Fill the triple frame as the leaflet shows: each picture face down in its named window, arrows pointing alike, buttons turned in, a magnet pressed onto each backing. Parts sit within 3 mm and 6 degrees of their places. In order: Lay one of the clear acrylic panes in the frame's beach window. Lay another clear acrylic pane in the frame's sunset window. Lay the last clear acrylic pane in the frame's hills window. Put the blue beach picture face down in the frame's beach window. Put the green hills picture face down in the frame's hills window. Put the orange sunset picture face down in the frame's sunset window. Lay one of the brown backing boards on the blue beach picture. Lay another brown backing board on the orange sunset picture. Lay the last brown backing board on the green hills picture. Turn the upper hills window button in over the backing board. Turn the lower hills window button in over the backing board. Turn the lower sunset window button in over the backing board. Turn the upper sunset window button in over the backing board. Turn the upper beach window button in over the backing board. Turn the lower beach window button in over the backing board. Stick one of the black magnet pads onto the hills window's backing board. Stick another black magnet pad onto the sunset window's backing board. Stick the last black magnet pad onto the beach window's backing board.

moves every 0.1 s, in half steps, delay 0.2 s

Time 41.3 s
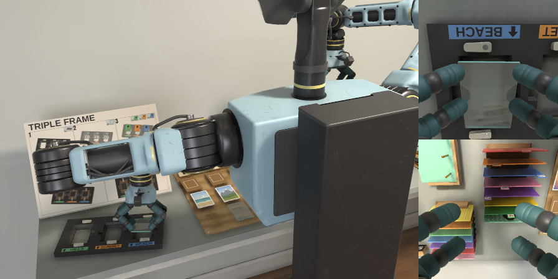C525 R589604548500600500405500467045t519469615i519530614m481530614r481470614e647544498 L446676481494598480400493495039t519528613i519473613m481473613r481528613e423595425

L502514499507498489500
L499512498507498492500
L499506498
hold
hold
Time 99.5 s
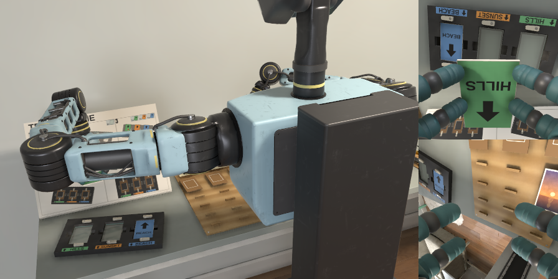C525 R520639539460588475583547530045t519469615i519530615m481530614r481470614e614601532 L414643484510598480401508487039t519528613i519472613m481472613r481528613e423588420

R541622479536510438500 L447632480493510516500
R536630482525508455500 L466606490
R527628487516504475500 L481576495
R518606492 L495544499
R512576493
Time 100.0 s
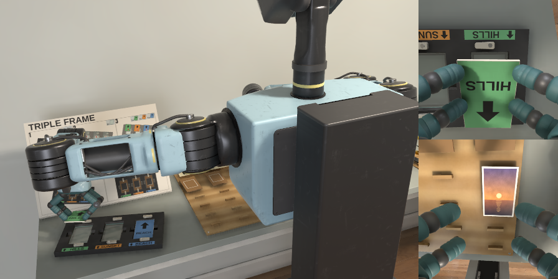C525 R527662535498600498595503530045t519469615i519530615m481530614r481470614e605602532 L401668479496596472400494496039t519528613i519472613m481472613r481528613e423592424

R507544496
hold
hold
hold
hold
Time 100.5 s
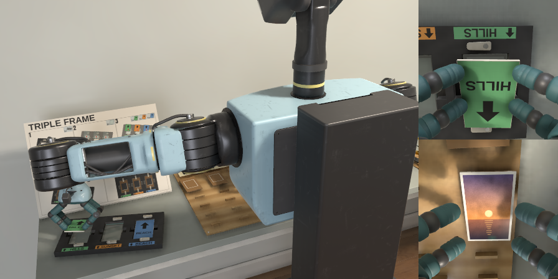C525 R529674535500600500595500530045t519469615i519530615m481530614r481470614e604606531 L401672479495596472400493496039t519528613i519472613m481472613r481528613e423592425

R502500499 L502500499
R501506502 L502510499507500500500
R501514506501498502500 L502520499513500499500
R501522506 L501528497519500501500
R502528503 L502528496521500500500
R503526501500498500500 L503522498518498499500
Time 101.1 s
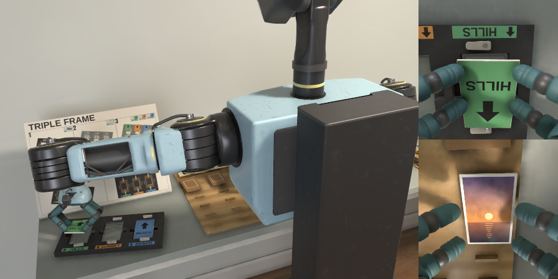C525 R529675535500600500595500530045t519469615i519530615m481530614r481470614e604607531 L401673479495597475400494496039t519528613i519472613m481472613r481528613e423592424

R503520501 L504514500515498498500
R502512499 L504510500510498494500
L504510500510498490500
L502508499507498489500
L500506500507500492500
